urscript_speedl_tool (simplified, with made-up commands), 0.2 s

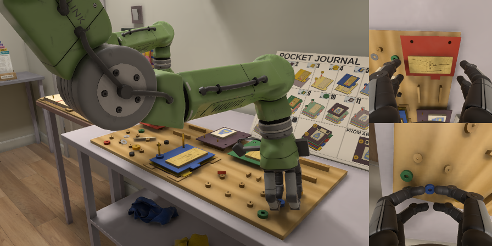R 199 360 530, 20 98 -8, 40 0 92, 15, tips 18 -16 130, 18 15 130, -18 12 129, -18 -12 129. L -78 313 1048, 0 100 0, 70 0 71, 120, tips 18 68 147, 18 -68 147, -18 -68 147, -18 68 147. Base. Camera 1183, -1 33 94, 100 2 0

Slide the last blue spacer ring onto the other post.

right: speedl(in_tool([0.070, 0.054, -0.079, 0.00, 0.00, 0.00]), a=5)
right: rq_move(255)
right: set_thumb([0.000, 0.000, 0.000])
right: set_index([0.000, -0.005, 0.002])
right: set_middle([0.000, 0.000, 0.000])
right: set_ring([0.000, 0.000, 0.000])
left: speedl(in_tool([0.000, 0.000, 0.000, 0.00, 0.00, 0.00]), a=5)
left: rq_move(12)
left: set_thumb([0.000, 0.000, 0.000])
left: set_index([0.000, 0.000, 0.000])
left: set_middle([0.000, 0.000, 0.000])
left: set_ring([0.000, 0.000, 0.000])
set_base([0.000, 0.000, 0.00])
